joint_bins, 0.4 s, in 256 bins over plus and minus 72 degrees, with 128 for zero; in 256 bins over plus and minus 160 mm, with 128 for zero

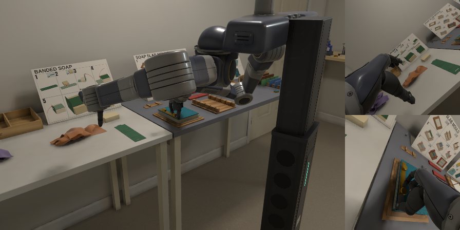R joints 29 37 -79 99 -4 -97 78, 490 -110 36, 5 -2 -100, 87 -48 6, 12, tips 17 28 107, 18 65 109, 6 45 62, -10 43 56, -22 42 51. L joints 98 98 -109 100 0 29 83, 473 363 223, 47 -28 -84, -72 43 -55, 96, tips 15 12 123, 21 -106 124, 4 -106 125, -13 -107 122, -28 -104 102. Torso joints 633. Base. Camera -330 941 583, 58 -73 -38, -79 -62 -2

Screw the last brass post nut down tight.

167 143 105 136 173 183 58 44 128 128 128 128 129 128 128 128 129 128 127 129 128 128 128 128 128 128 128 128 128 128 255 128 128 128 128 128 128 128 128 128 128 128 128 128 128 128 128 128 128 128
